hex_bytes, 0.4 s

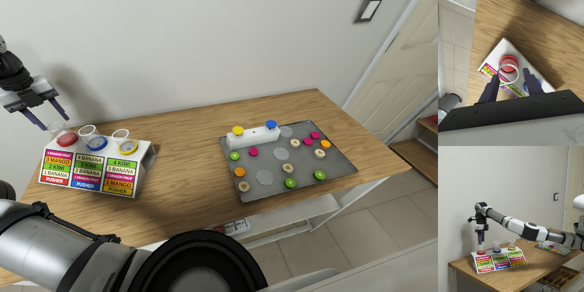R -506 347 405, 0 100 1, 67 0 74, 50. Base. Head -15 49. Camera 507, 0 75 66, 100 0 0

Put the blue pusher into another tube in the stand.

8009019908008008008AA800800800800800
